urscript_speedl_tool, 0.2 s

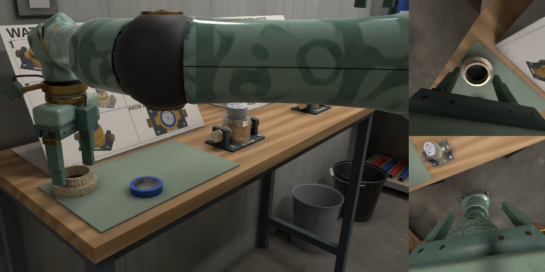R 338 1 788, 0 100 0, 75 0 67, 110. L -219 280 589, 0 100 1, 28 -1 96, 74. Base. Camera 319, 1 35 94, 100 -2 0

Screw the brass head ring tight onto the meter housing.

speedl(in_tool([0.000, 0.000, 0.000, 0.00, 0.00, 0.00]), a=5) # right
rq_move(0) # right
speedl(in_tool([-0.003, -0.001, 0.032, 0.00, 0.00, 0.00]), a=5) # left
rq_move(83) # left
set_base([0.000, 0.000, 0.00])
